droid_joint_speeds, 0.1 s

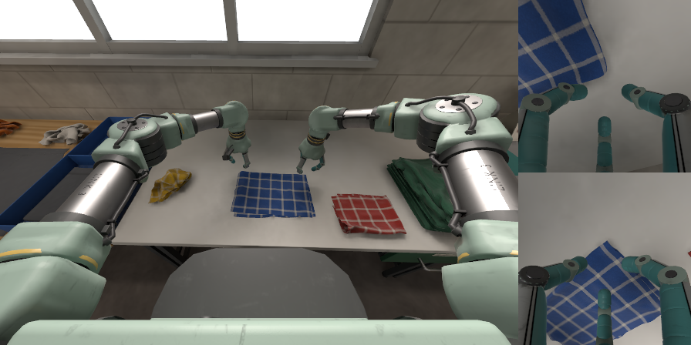R joints 97 27 -120 77 119 -73 -126, 602 -196 900, 8 0 -100, -97 -25 -8, 47, tips 0 -32 147, 28 16 146, -27 15 147. L joints 85 12 -97 61 111 -91 -8, 637 79 901, 11 1 -99, -8 100 0, 47, tips 0 32 147, 27 -16 146, -27 -16 147. Torso joints 399. Base. Head 0 49. Camera 107 0 1431, 66 0 -75, 0 -100 0

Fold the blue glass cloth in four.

[0.27, 0.08, -0.30, 0.63, -0.15, 0.24, 0.95, 0.66, 0.000, 0.000, 0.000, 0.000, 0.000, 0.000, 0.000, 0.000, 0.000, -0.03, -0.07, 0.12, -0.06, -0.01, -0.08, -0.70, 0.66, 0.000, 0.000, 0.000, 0.000, 0.000, 0.000, 0.000, 0.000, 0.000, -0.015, 0.000, 0.000, 0.00, 0.00, 0.00]
